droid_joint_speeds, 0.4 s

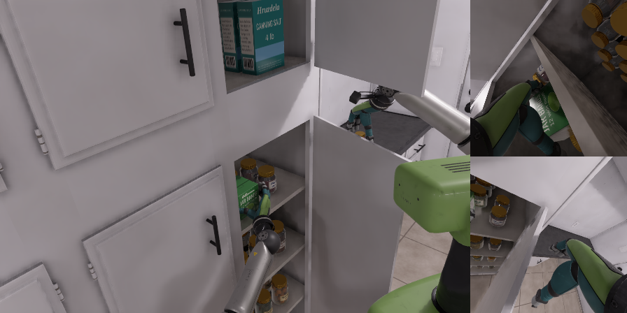R joints 107 36 -70 74 72 -93 35, 654 -225 252, 0 0 -100, 100 0 0, 96, tips 15 -12 123, 21 106 124, 4 106 125, -13 107 122, -28 104 102. L joints 43 24 -44 94 -28 -37 -28, 739 150 60, 87 48 14, -49 87 -1, 96, tips 15 26 115, 21 -119 116, 4 -120 117, -13 -121 113, -28 -116 94. Camera -210 387 742, 86 -20 -47, -27 -96 -9

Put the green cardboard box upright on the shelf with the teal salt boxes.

[0.00, 0.00, 0.00, 0.00, 0.00, 0.00, 0.00, 0.00, 0.000, 0.000, 0.000, 0.000, 0.000, 0.000, 0.000, 0.000, 0.000, 0.000, 0.000, 0.000, 0.000, 0.000, 0.000, 0.01, -0.01, 0.01, -0.08, -0.01, 0.07, 0.02, 0.00, 0.000, 0.003, 0.000, 0.000, -0.007, -0.001, 0.000, -0.005, 0.001, 0.000, 0.000, 0.000, 0.000, 0.000, 0.000]
